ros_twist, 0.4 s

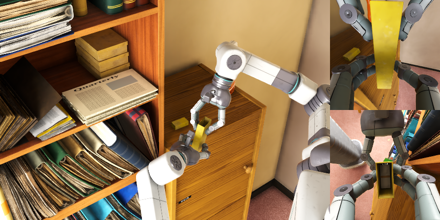R 369 -403 1375, 23 35 -91, 96 -26 15, 19, tips 0 -18 145, 12 18 147, -12 19 146. L 380 -397 1310, -18 -92 -35, -95 25 -17, 25, tips 0 21 146, 12 -22 147, -12 -22 147. Camera 174 678 2281, 23 -76 -61, -96 -29 0

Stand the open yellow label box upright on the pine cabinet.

right_twist: {linear: {x: -0.006, y: -0.032, z: 0.002}, angular: {x: 0.00, y: 0.00, z: 0.00}}
right_gripper: {position: 0.005}
right_thumb: {thumb_x: 0.000, thumb_y: 0.000, thumb_z: 0.000}
right_index: {index_x: 0.000, index_y: 0.000, index_z: 0.000}
right_middle: {middle_x: 0.000, middle_y: 0.000, middle_z: 0.000}
left_twist: {linear: {x: 0.008, y: 0.041, z: 0.016}, angular: {x: 0.00, y: 0.00, z: 0.00}}
left_gripper: {position: 0.070}
left_thumb: {thumb_x: 0.000, thumb_y: 0.052, thumb_z: 0.000}
left_index: {index_x: 0.000, index_y: -0.051, index_z: 0.000}
left_middle: {middle_x: 0.000, middle_y: -0.049, middle_z: 0.000}
